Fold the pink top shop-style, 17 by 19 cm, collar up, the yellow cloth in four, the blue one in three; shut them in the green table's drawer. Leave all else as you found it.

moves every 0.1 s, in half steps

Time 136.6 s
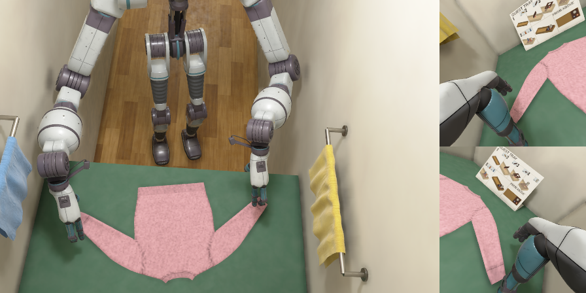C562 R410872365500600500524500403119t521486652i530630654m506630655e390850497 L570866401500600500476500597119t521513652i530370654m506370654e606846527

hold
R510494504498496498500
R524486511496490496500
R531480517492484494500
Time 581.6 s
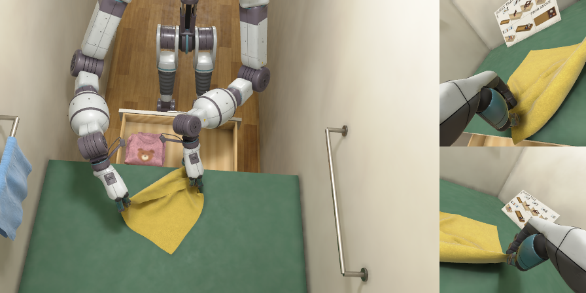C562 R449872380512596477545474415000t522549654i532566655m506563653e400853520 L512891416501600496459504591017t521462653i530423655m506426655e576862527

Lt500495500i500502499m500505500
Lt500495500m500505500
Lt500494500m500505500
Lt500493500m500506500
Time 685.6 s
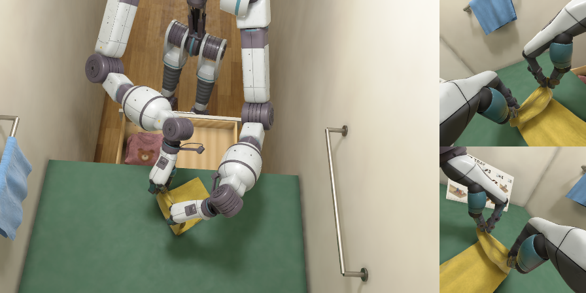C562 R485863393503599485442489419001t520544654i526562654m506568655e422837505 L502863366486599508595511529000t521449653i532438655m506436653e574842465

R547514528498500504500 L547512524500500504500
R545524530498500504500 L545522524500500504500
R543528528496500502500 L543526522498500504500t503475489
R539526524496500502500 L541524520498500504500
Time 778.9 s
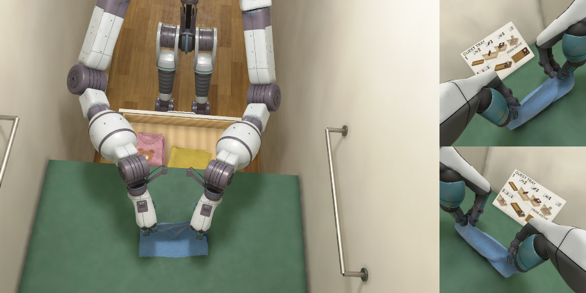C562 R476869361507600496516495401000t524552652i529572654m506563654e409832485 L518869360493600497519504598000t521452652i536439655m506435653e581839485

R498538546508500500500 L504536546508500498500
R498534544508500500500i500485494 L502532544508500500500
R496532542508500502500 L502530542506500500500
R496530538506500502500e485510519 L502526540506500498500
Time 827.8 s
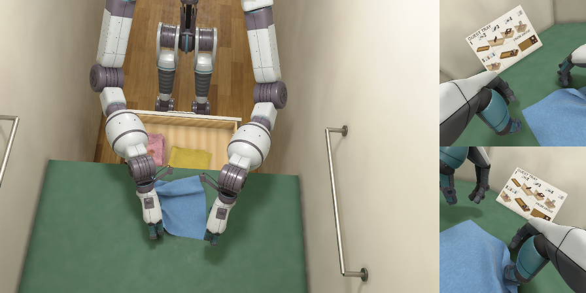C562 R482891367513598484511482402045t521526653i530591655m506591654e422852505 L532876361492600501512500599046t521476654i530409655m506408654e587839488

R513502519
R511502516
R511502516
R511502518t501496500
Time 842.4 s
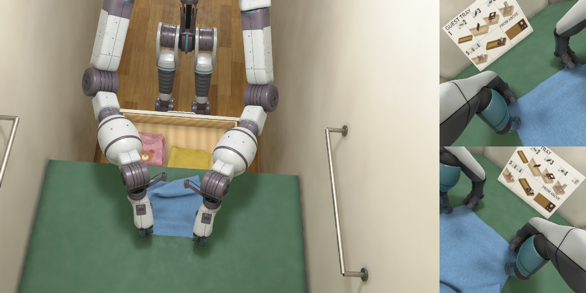C562 R470888369499599512512512401031t522532653i530582654m506584654e419842491 L523889364501599512512488599038t522470653i530414654m506411654e578839485

R500516502t500505499i500497499m500498500 L500514500
R500516500t500498500i500503500m500499500 L498512500t500501500
R500512498t500499500 L498512500
R500508500
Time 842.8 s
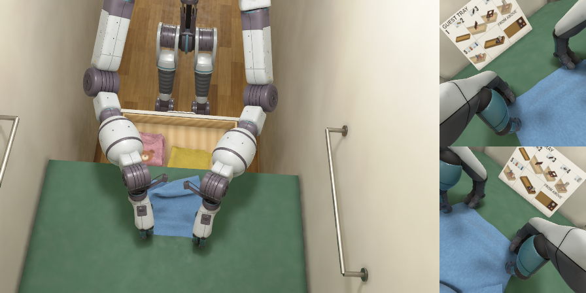C562 R470891369498599512512512401028t522534653i530582654m506583654e420842492 L523891364502599512512488599042t521473653i530411654m506411654e577840485

Lm500499500
R498502502498500500500i500501501 L502504506
R498504502494500500500 L502504512
R500504504494500500500 L501504514
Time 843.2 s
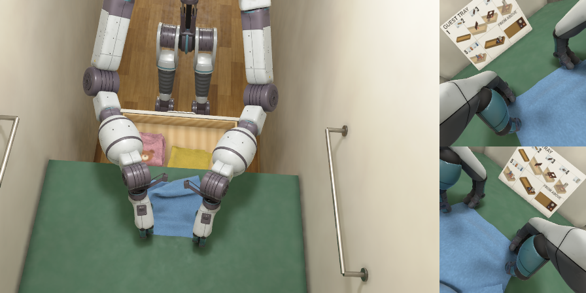C562 R470892369499600509512509401029t521533653i530582654m506583654e419843493 L523891364501599511512489599043t521473653i530409655m506410654e578840486

R500504504494500500500 L501506514
R500506504494500498500 L502508510496500500500
R500506502494500498500 L502510508490500502500i500503500
R500506502492500500500 L504510508488500502500i501504500
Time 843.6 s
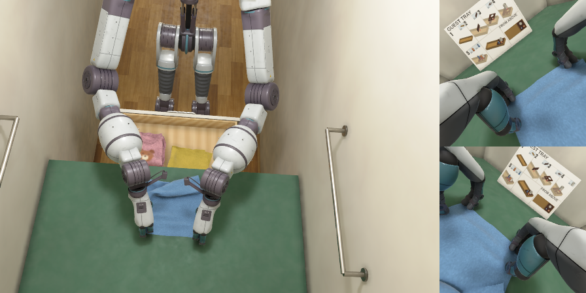C562 R470892370500600504512504401029t521533653i530583655m506583654e418845496 L523891366501600507512493599044t521473653i530408655m506410654e580843489

R500506502494500500500 L504510506488500502500
R500504502496500500500 Li500506499
R500504500
Ri501500500 Li500506499
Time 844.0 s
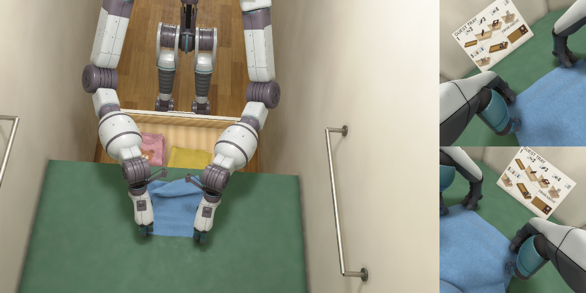C562 R470892370500600500512500401030t521533653i530583655m506583654e417846498 L523892366500600500512500599043t521473653i530409655m506410654e581845493

L500506502i500503500
Ri500499500 Lt500495500i500503500m500501500
R500504502t500503500i500495500m500497500 L500506504t501488498i499507499m500503499
Rt500504500m500496500 L500506506t502479495i499513497m500507498
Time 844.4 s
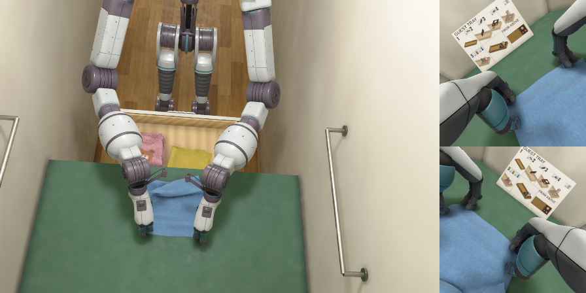C562 R470892370500600500512500401028t522534653i530583655m506582654e417846498 L523892367500600500512500599034t522466652i530411654m506412654e581845493

R500506504i500497499m500496500 L502506506t502476494i500518496m500509498
R500506506t500504500i500499499m500496500 L502506506i500515496m500508498
R500506508m500496500 L502504508t501489497i500511497m500506499
R500506508t500503500m500495500 L502502508t500494499i500507499m500506500
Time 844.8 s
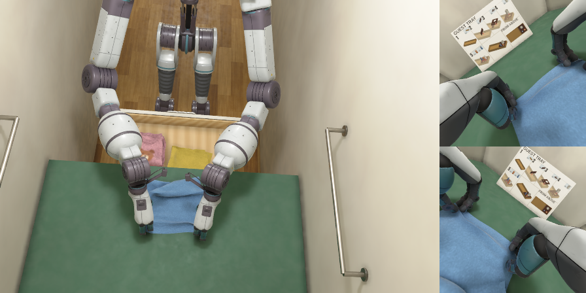C562 R470892371500600500512500401021t522539653i530582654m506578655e416847499 L523893368500600501512499599002t524447647i530427651m506422652e582846494

R500506508t500503500m500495500 L502500506t500495499i500506499m500505500
Rt500503500m501500500 L502500504t500494498i500508499m500505500
R498506506t500503500i500501500 L502502504t500492498i500509498m500505500
R498506508t500503500 L502502506t500491497i500510497
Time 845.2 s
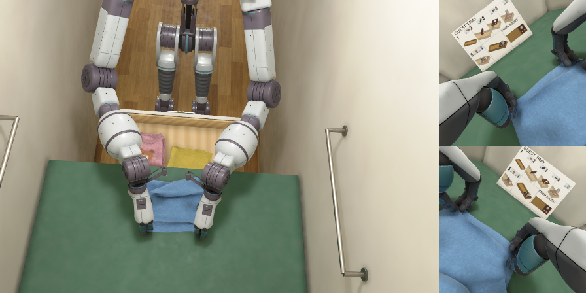C562 R470892371500600500512500401018t522542653i530582654m506578655e416847500 L524892369500600501512499599000t523446648i530428652m506427652e582846494

Rt499503500 Lt501490497i499511497m500504499
Rt499503500 L500504506t501490496i499512496m500504499
Rt499503500m499499499 L502504508t501489496i499513496
Rt500503500 L502504508m500503500
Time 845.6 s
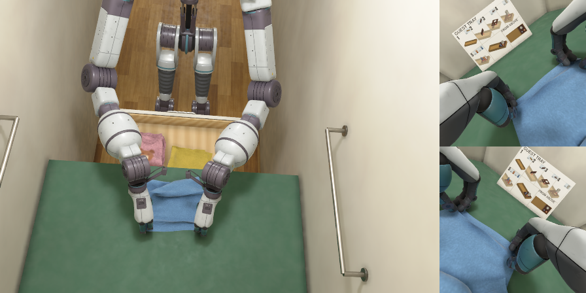C562 R470892372500600500512500401016t521545653i530583654m506580655e416847500 L524892370500600501512499599000t523446649i529427653m506430652e583846495

Rt500503500 Li500514496
Rt500504500m500499500 Lt501488495m500503499
Lt501487495i500515495m500503499
Rt500504500 L502506502m500503499
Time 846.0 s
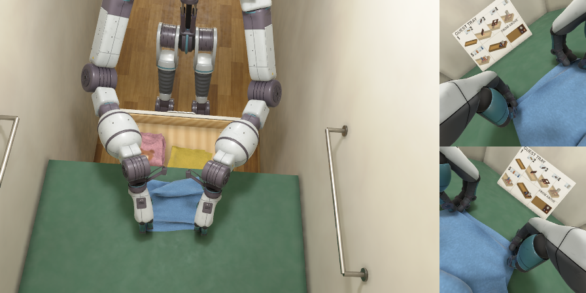C562 R470892372500600500512500401014t521547654i530583654m506580655e416847500 L524892371500600501512499599000t523446649i530428654m506432652e583846496

Rt500505500 Lt501486495
Rt500506499 Li500515495m500503499
Rt500503499
Rt501514495i500492498m500495498 Lt501486494i499516494
Rt502522491i499486496m500492497 Lt501485494
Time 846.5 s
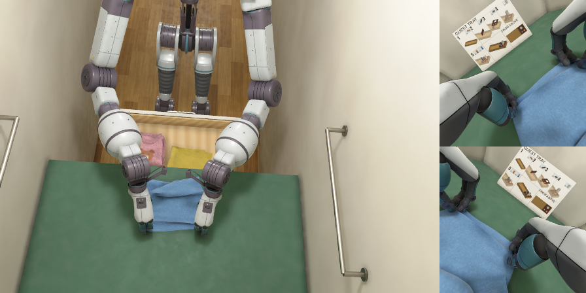C562 R470892372500600501512501401009t521551653i530581654m506579654e416847500 L524892371500600501512499599000t523446650i530428654m506434652e583846496

Rt503525489i499484495m501490496
Rt502518492i500490497m501493498
R500504500t502513494 Lm501503499
hold
R500504500 L500506500
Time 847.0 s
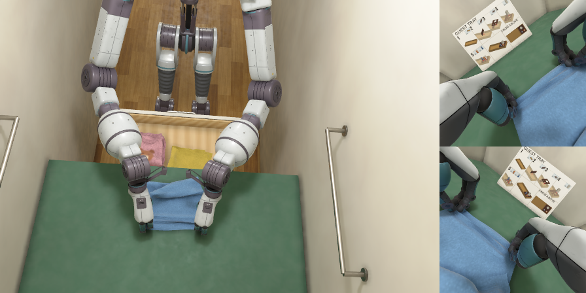C562 R470892372500600500512500401000t522562649i530574652m506575653e416847500 L524892371500600501512499599000t523446650i529428654m506434652e583846496

R500500500t502513494i499491497 L500502500
R500494500 L500496500
R500488500 L502490500m500503499
R500484500m500495498 L502484500i500516494
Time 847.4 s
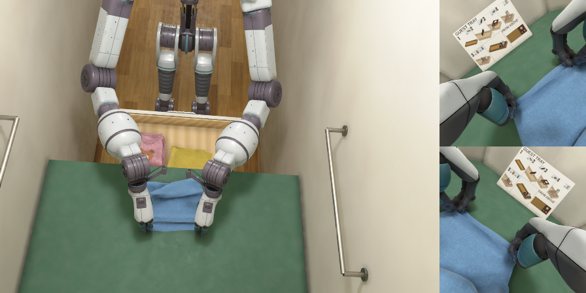C562 R470890372500600500512500401000t522562649i530575653m506574653e415847500 L524890371500600501512499599000t523446650i529428654m506434652e584846496

R500482502 L500480502
R500480504 L500480502t501484494
R500478504 L500478504i500517494
R502476504 L500476504e510494496
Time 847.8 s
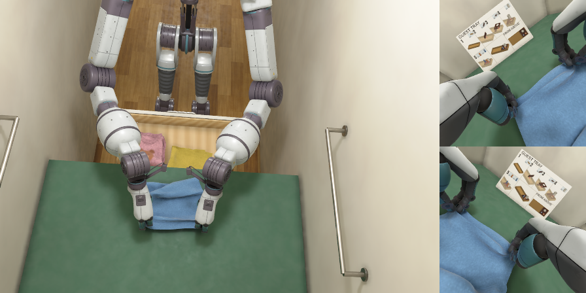C562 R470885373500600500512500401000t522562649i530575653m506574653e414846499 L524885371500600501512499599000t523446651i531429654m506434652e584846495

R502478506502500500500 L500476506m500504499e512494496
R502478508 L500478508t501483493
R500478508 L500478508i498516494
R500480508 L502482508i498516494m500504498
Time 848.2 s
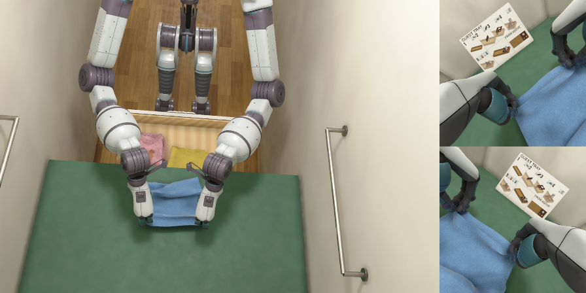C562 R470880374500600501512501401000t522562649i530575653m506574653e413846499 L524880373500600501512499599000t523446651i531430654m506434653e586845494

R500484508 L502486508
R500488508 L500488506t502482492i499517493m500504498
R500492506 L500490506
R500494504 L500494504
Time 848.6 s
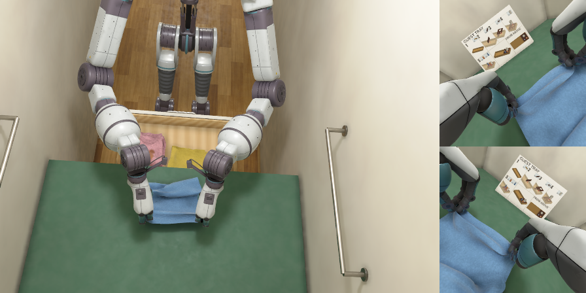C562 R470877376500600501512501401000t522562649i530575653m506574653e412846499 L524877374500600501512499599000t522446651i531430654m506435652e587845495

R500498502 L500498502
hold
hold
hold
R500494502498500500500 L500494502498500500500
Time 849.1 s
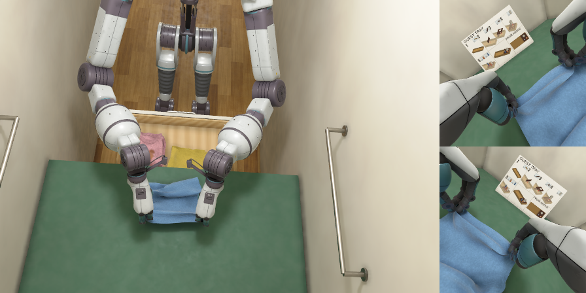C562 R470877376500600501512501401000t522562649i530575653m506574653e412846499 L524877374500600501512499599000t522446651i531430654m506435652e587845495

R500486504496500500500e488498506 L500488506496500500500
R500484506494500500500 L502484508494500502500
R500484506494500500500 L502484506494500502500
R502484508494500498500 L500484506494500502500
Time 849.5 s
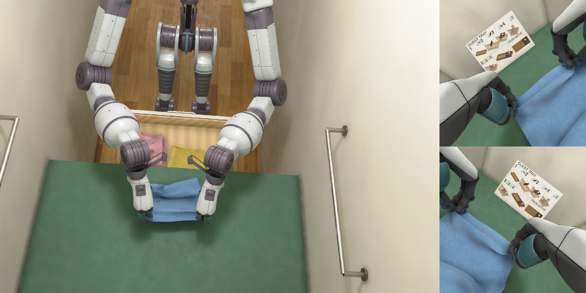C562 R470874377500600497512497401000t522562649i530575653m506574653e410846501 L524873375500600497512503599000t522446651i531430654m506435652e589845496

R500482506494500498500 L500482506494500500500
R500480506492500500500 L500480508492500500500
R500476506492500500500 L500478508492498502500
R500476508492498500500 L500476510492498502500
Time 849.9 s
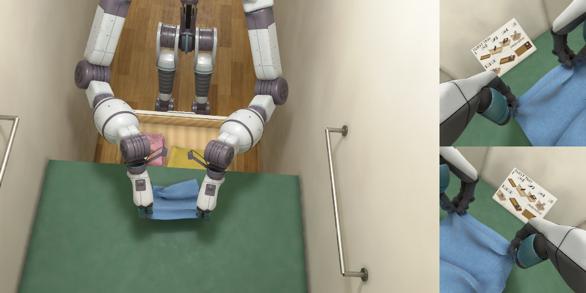C562 R470869378501600491512491401000t522562649i530575653m506574653e409847503 L524869376499600491512509599000t522446651i531430654m506435652e591846499

R500474508492498500500 L502474510492500502500
R500474510492500500500 L502474510492500500500
R500470510490500498500 L500472510490500500500
R500468512490500498500 L500468510490500502500
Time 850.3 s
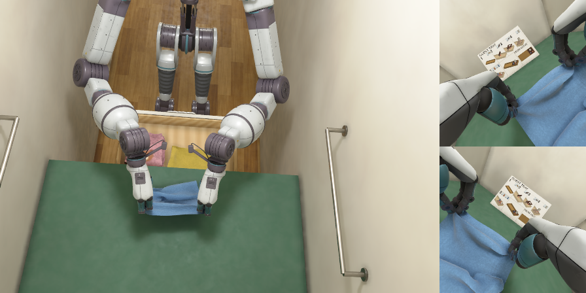C562 R470863379502599485512485402000t522562649i530575653m506574653e406847506 L524863378499599485512515598000t522446651i531430654m506435652e593847501

R500466512490500500500 L500464512490500502500
R501464514488500500500 L501462514490500502500
R499462514488500498500 L501464516490500502500
R499460516490500498500 L501462516488500502500
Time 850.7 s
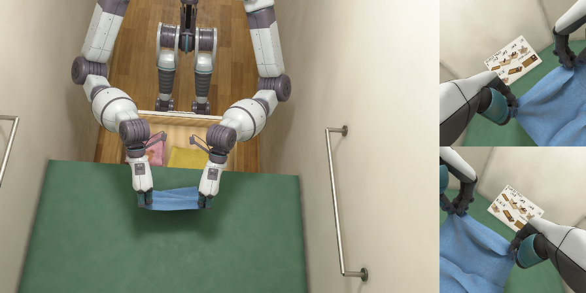C562 R470855382503597476512476404000t522562649i530575653m506574653e404848509 L524855381497597477511523597000t522446651i531430654m506435652e595848504

R499458516490500500500 L499458516488500502500e516500511
R501458518488500500500 L499456518488500502500e516498511
R501458520488500498500 L501456518488500502500e514500511
R499456520488500498500 L501456520490500502500
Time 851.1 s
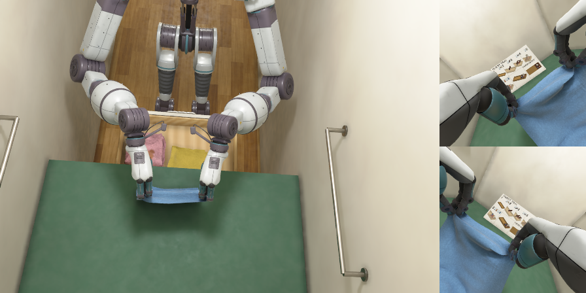C562 R470845385504595468512467406000t522562649i530575653m506574653e402849512 L524845384496594467511533594000t522446651i531430654m506435652e598848507

R499456520488500500500 L501458522490500502500
R499452520488500500500 L501454520488500502500
R499456520490500500500e486496507 L501454520488500502500
R499458520490500500500 L501456520490500502500
